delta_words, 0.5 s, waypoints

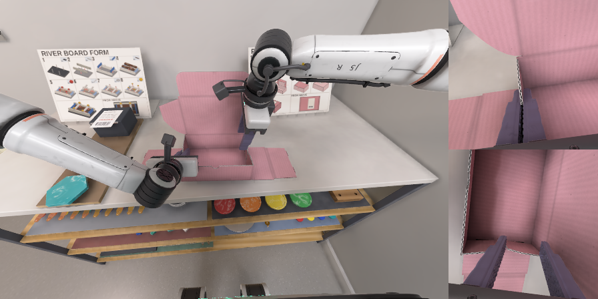R 59 319 362, -8 96 28, -3 -29 96, 54. L -140 398 375, -2 51 86, 100 0 2, 2. Base. Camera 423, 0 72 70, 100 0 0

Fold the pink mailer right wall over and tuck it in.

R right 114 down 5 near 23 tipnear 11 tipright 1 open 2 L left 1 down 5 tipright 1 close 2 B500500500
